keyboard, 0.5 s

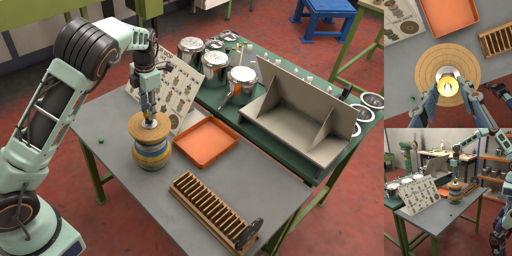R -127 763 829, 0 100 0, 60 0 -80, 38. Base. Camera 1046, 3 71 70, 100 -4 0

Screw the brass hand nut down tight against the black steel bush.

> s1 e57 x9
